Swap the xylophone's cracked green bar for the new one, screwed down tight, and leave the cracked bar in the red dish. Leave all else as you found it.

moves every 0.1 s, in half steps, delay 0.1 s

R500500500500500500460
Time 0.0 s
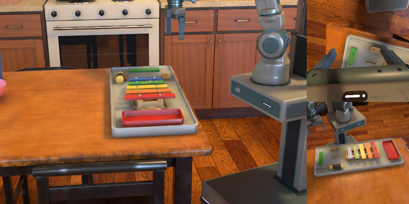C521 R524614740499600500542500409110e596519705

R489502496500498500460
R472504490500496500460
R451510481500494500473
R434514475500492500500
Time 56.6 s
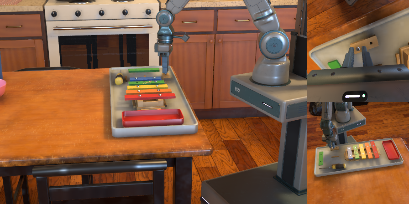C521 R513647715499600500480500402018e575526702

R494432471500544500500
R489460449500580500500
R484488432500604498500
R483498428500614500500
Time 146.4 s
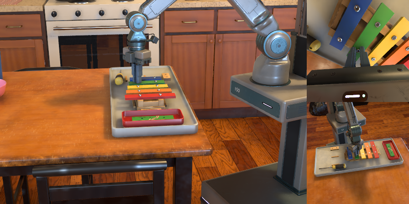C521 R484641665499600499562500421010e558538685

R502500500500624498500
R502500500500624500500
R502500500500624500500
R502500500500624500500
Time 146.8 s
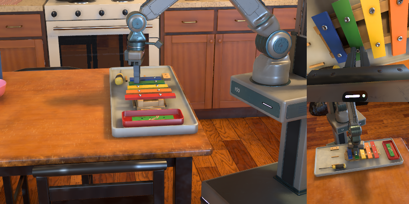C521 R484641665499600499477499403010e560538678

R502500500500624498500
R502500500500624498500
R502500500500624500500
R502500500500624500500
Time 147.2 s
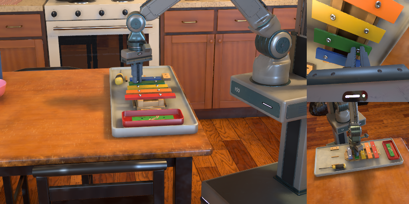C521 R484641665499600499410499457010e561539670

R502500500500624500500
R502500500500624500500
R502500500500624500500
R502500500500624500500
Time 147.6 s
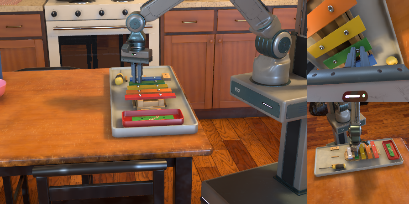C521 R484641665499600499410499543010e562541663

R502500500500616500500
R502500500500574500500
R502500500500522500510
R502500500500456500508
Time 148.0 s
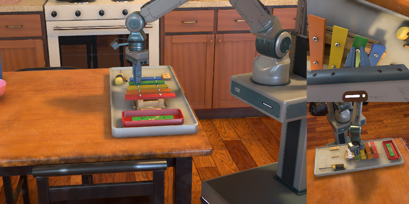C521 R484641665499600499455500589010e563544656

R502500500500404500500
R502500500500378498500
R502500500502374498500
R498500500500374500500
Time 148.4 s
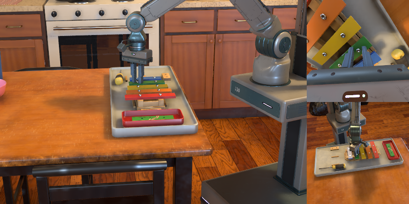C521 R485641665500600499410500543019e563542661

R500500500500374500500
R500498502500376500500
R500498500500376500500
R500500500500376500500
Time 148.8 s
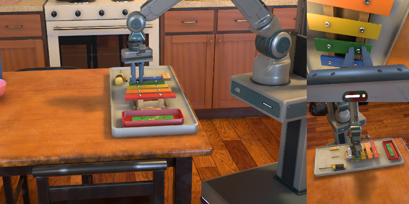C521 R485641665499600500406499467018e561540668

R500500500500376500500
R500500500500376500500
R500498500500376500500
R500500500500376500500
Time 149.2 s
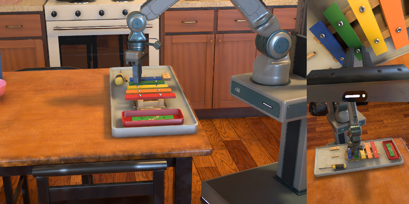C521 R485641665499600500467499406018e560538676

R500500500500378500500
R500500502500378500500
R500500500500376500500
R500500500500376500500
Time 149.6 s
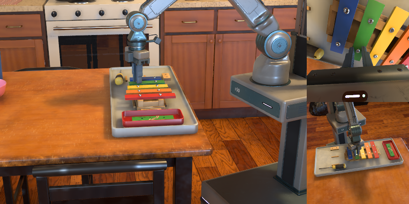C521 R485641665499600499552500415018e559538683

R500500500500376500500
R500500500500376500500
R500500500500376500500
R500500500502376500500
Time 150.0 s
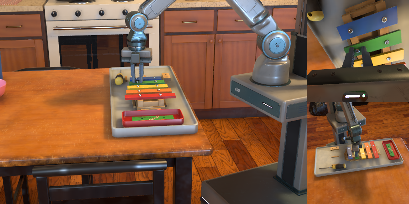C521 R485641665499600499599501488018e557539690

R500498500500376500500
R500500500500378500500
R500500502500378500500
R500500500500376500500
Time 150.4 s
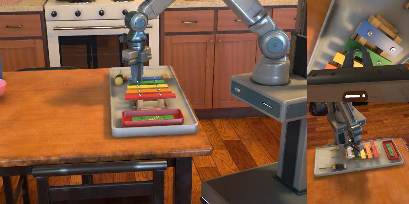C521 R485641665499600500564501577018e555541697

R500500500500376500500
R500500500500376500500
R500500500500384500500
R500500500498426500500e492514529
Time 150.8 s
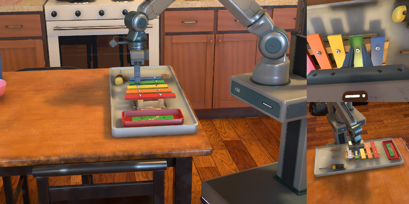C521 R485641665499600500480500598018e553543705

R500500500498472500500
R502500500500496500500
hold
R500500500500508500482
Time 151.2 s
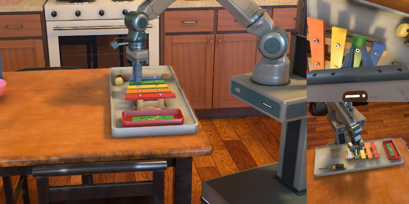C521 R485641665499600500459500591018e552545708

R500500500500550500500
R500498498500596500500
R500498498500620500500
R500498498500622500500
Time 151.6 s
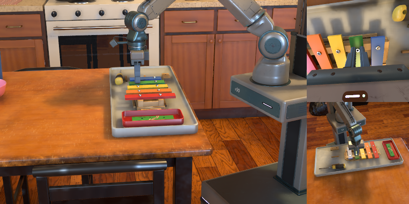C521 R485641665499600500492500600010e553544705

R500498498500624500500
R500498500500624500500
R500498500500624500500
R500498500500624500500
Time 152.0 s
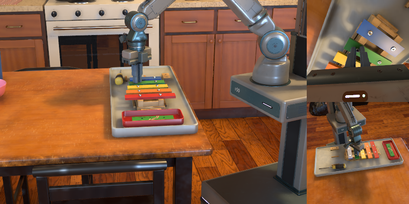C521 R485641665499600499580501561009e555541698

R500498500500624500500
R500498500500624500500
R500498500500624500500
R502498500500622498500
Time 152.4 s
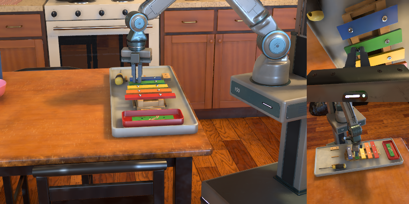C521 R484641665499600499597501476009e557539690

R502498500500622498500
R502498500500624498500
R502498500500624500500
R502500500500624500500
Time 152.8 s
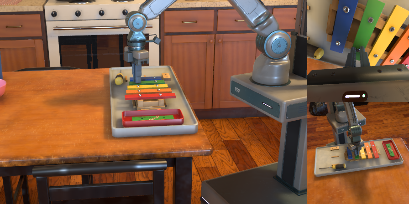C521 R484641665499600499542500409009e559538683

R504500499500624500500
R504500499500624498500
R504500497500624498500
R504500497500624498500
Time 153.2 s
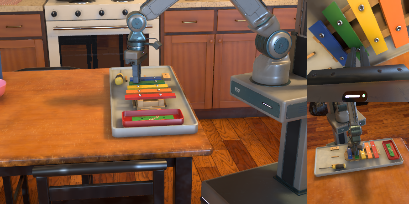C521 R484641665499600499456499410009e560538676

R504498497500622500500
R504498497500622500500
R502500498498624500500
R502500498498624498500
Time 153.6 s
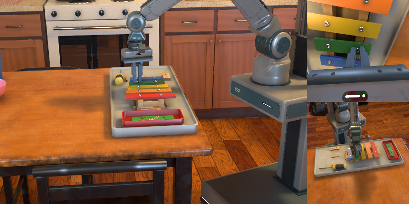C521 R484641665499600500403499478009e562540668

R502500498500624498500
R502500498500624500500e504510469
R500500500500624500500
R500498500500614500500
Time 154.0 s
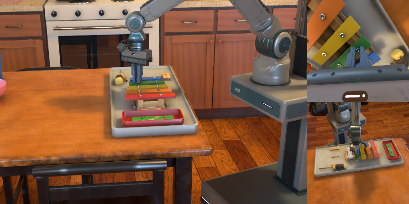C521 R485641665499600499422500562010e562542661

R500498500500574500500
R500498500500520500510
R500498500500456500508
R500498500500406500500
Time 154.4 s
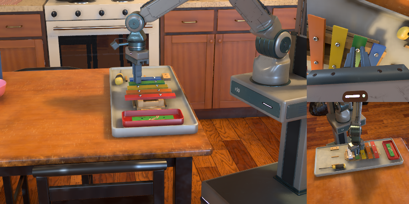C521 R484641664499600499451501587019e563544657

R500500502500380500500
R500500502500376500500
R500500500500376500500
R500500500500376500500
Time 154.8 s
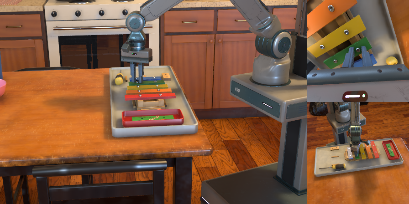C521 R484641665499600499402500522018e562541664

R500500500500376500500
R500500500500376500500
R500500500500376500500
R500500500500376500500
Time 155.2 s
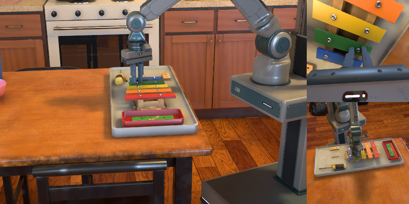C521 R484641665499600500422499437018e561539671

R502498502500376500500
R502498500500376500500
R500500500500378500500
R500502500500378500500
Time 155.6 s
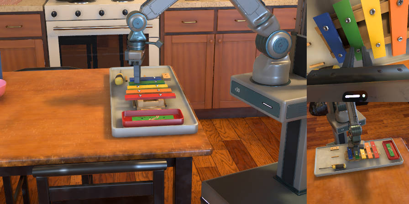C521 R485641665499600500489500401018e560538678

R500500500500376500500
R500498500500376500500
R500500500500376500500
R500502500500376500500
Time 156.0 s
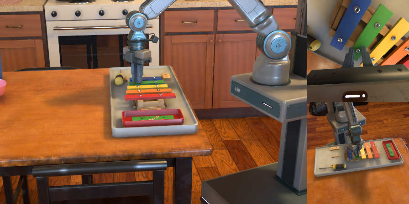C521 R485641665499600499578501437018e558538685

R500500500500376500500
R500498500500376500500
R500498500500376500500
R500500502500376500500
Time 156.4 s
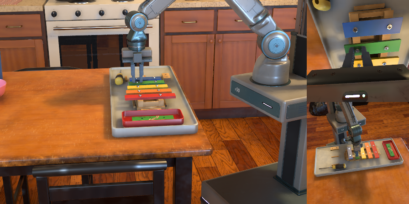C521 R485641665499600499598501521018e556539693

R500500502500378500500
R500500500500378500500
R500500498500376500500
R500500500500376500500
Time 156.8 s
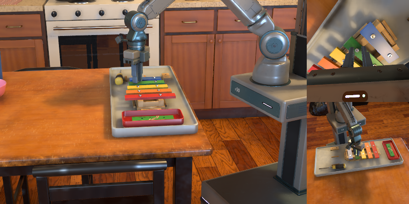C521 R485641665500600500555501584018e554541700

R500500500500376502500
R500500500500384500500
R500500500500426500500
R500500500500472500500
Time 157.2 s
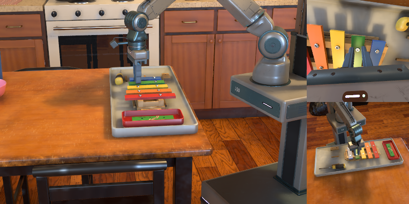C521 R484641665499600500464500593018e552545707

hold
R500500500
R500500500500508500482
R500500500500550500500
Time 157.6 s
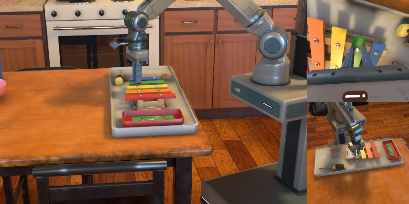C521 R485641665499600500459500591018e552545708

R500500498500594500500
R498502498500620500500
R498502498500624500500
R498502500500624500500
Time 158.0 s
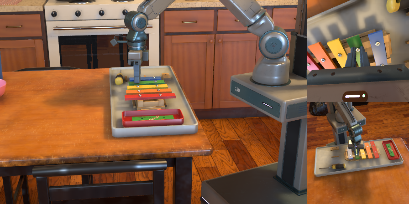C521 R485641665499600500525500597009e553543703

R498502500500624500500
R498502500500624500500
R500502500500624500500
R500502502500624500500
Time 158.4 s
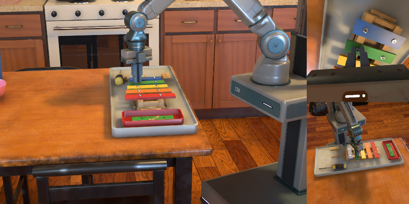C521 R484641665500600499591501541009e555540696

R500502502502622500500
R500502502502622500500
R502502502500624500500
R502502502500624500500
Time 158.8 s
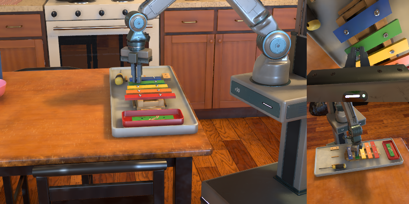C521 R484641664499600499590501456009e557539688

R502502502500624498500
R502502502500624498500
R502502500500624498500
R504502499500624498500
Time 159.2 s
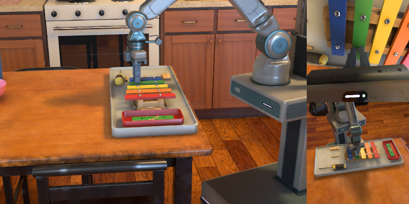C521 R484641665499600499532500405009e559538681

R504502499500622498500
R504502499500622498500
R504502499500624498500
R504502497500624498500
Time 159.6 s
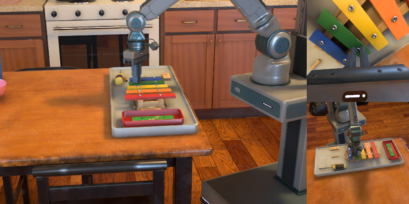C521 R484641665499600499438499422009e560539674

R502502498500624500500
R502502498500622500500
R502502498500622500500
R502502498500624500500
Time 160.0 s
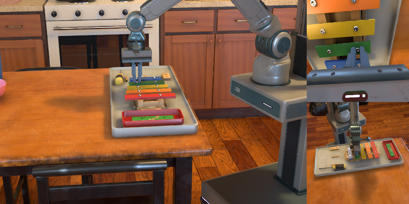C521 R484641665499600499400499499009e562540666

R502502498500624500500e504510469
R500502498500624500500
R500502498498624500500
R500502498500622500500
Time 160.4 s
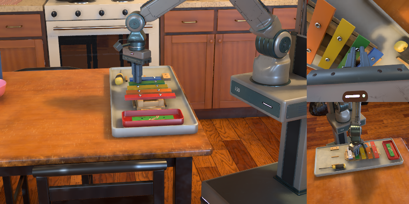C521 R484641665499600499437500578009e563542659

R500502498500614500500
R500502498500574500500
R500502498500530500500
hold
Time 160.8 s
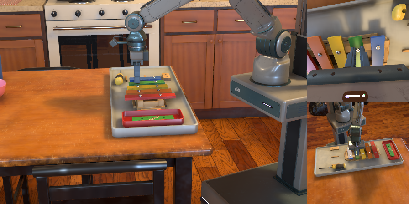C521 R484641665499600499497501600010e563546653

hold
R500502498500500500510
R500502500500500500509
R500496500
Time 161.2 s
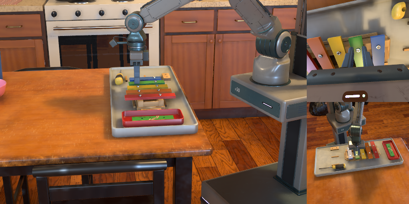C521 R484641664499600500498500600020e563546652

R500478502
R500460502498492500524
R496458513500464500500
R490468526500430500500
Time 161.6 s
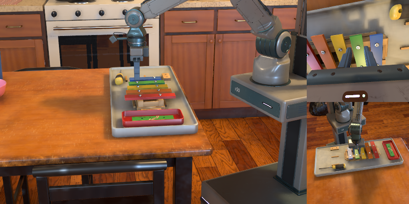C521 R484636665499600499493501600042e565544653

R485484533500404500500
R485494535500392500500
R485500537500388500500
R483502537500388500500
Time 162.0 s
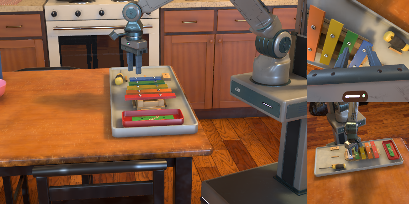C521 R481633671499600499431500573043e563541662

R483502537500388500500
R485500535500386500500
R485500537500386500500
R483500537500388500500
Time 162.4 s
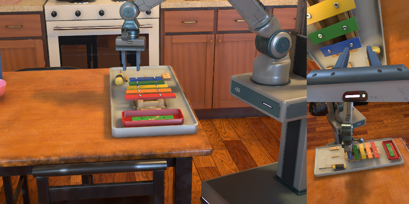C521 R478633678499600499401499510043e559540672

R483502537500388500500
R485502537500388500500
R485500537500386500500
R485502537500386500500
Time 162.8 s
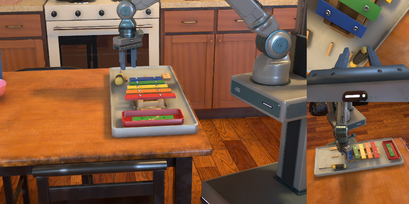C521 R475633687499600499431499428043e556541681

R483502537500388500500
R483502537500388500500
R485502537500388500500
R485502537500386500500
